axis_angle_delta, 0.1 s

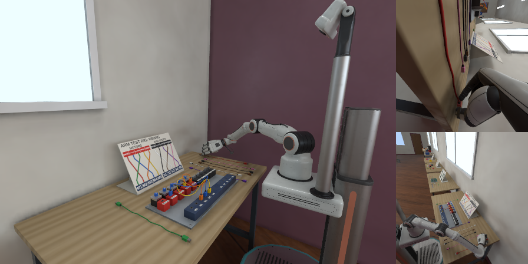R 822 -348 14, 82 -2 -57, 9 99 10, 7, tips 17 47 176, 22 88 178, 9 62 105, -14 57 94, -30 55 84. Base. Camera 1 1069 533, 52 -83 -19, -85 -53 2

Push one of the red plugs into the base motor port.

position: 0.0 0.2 -0.5; rotation: 0.52 0.84 0.13 0.6; gripper: 0.9; thumb: 0.6 -0.2 0.1; index: 0.0 -0.1 0.0; middle: 0.0 0.0 0.0; ring: 0.0 0.0 0.0; little: 0.0 0.0 0.0
base: 0.0 0.0 0.0
